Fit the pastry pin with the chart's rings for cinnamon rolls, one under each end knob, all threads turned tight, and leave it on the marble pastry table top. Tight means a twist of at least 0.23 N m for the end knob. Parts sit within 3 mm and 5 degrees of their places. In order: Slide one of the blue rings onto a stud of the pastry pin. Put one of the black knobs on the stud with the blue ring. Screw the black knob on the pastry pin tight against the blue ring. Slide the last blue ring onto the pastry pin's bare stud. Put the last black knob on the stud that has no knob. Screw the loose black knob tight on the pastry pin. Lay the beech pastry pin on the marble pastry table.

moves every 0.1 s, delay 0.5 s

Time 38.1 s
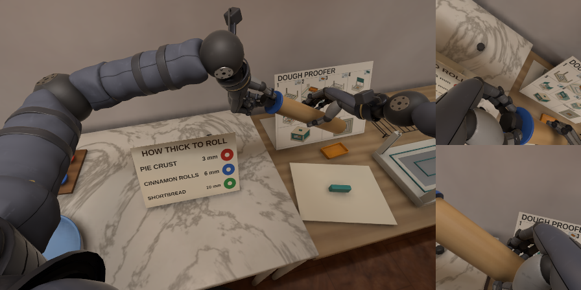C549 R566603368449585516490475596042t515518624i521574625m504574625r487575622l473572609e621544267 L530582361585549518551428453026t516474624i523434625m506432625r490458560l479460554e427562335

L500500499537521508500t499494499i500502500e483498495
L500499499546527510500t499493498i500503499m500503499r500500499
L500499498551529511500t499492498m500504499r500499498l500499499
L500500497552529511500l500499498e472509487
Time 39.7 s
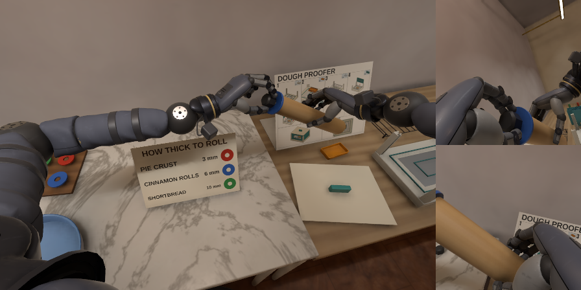C549 R567603368449585516490475596042t515518624i521574625m504574625r487575622l473572609e622544267 L531583359585549519461583459025t515473624i523435625m507432625r490457556l478459551e405579320

Lt498497499i499500500r500501503l501501502
Lt498498500m500502500r500501503l501501503
Lt499499500i500500499m500501500r500500501l500500501
Lt500499500i501500500m500501500r500500498l500499499
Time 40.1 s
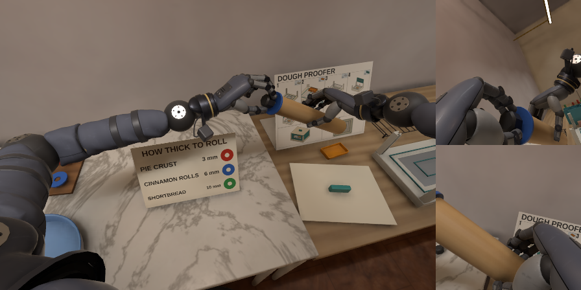C549 R567604368449585516490475596042t515518624i521574625m504574625r487575622l473572609e621544267 L531583360585549519459584464025t516474624i524435625m507432625r490457556l478459551e405585317

L501499499496498499500t501501500i501499500m500499500
L500498499486492496500t500502500i500497501m500497500e497475511
L499498500475485493500t500503500i500496500m500496500l500500499
L499499501464479492500t500506500i500492500m500494500r500500501l500501501
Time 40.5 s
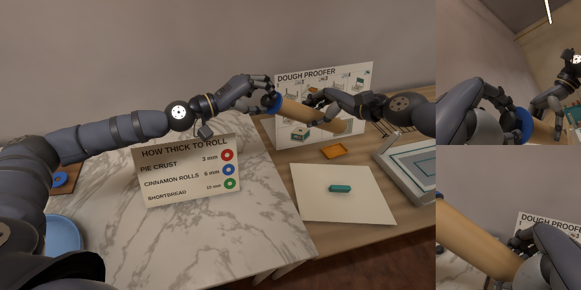C549 R567604368449585516490475596042t515518624i521574625m504574625r487575622l473572609e621544267 L531583360585549519460584464026t515474625i523434625m507432625r490458559l479460554e405586317

L499500501458476491500m500496500r500500503l500500502
L499501500454474490500r500501504l501502505e518487515
L500501499452473490500r500501502l500501503
L500500500452473490500r500500502l500500503
